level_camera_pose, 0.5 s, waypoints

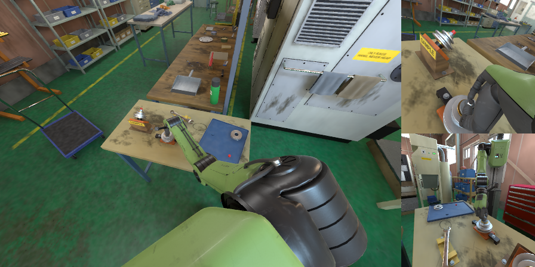R -220 683 512, -25 97 -7, -26 0 96, 6, tips 18 32 106, 18 61 108, 7 45 63, -10 43 56. Base. Head -32 54. Camera 1614, 0 80 59, 100 0 0
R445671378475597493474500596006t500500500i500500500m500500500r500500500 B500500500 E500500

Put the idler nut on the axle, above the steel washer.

R446671378488599495458500591012t500495501i500504500
